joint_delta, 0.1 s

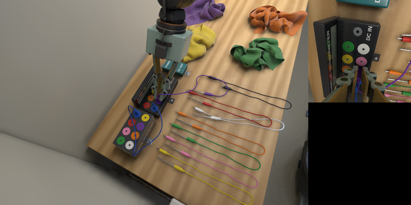R joints -8 65 63 -147 -51 75, 1040 279 63, 4 43 -90, -100 -1 -5, 10. Torso joints 183. Base. Camera 826 555 615, 34 -36 -87, -87 -47 -14

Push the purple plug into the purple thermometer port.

R497498502489505509515 B500500500
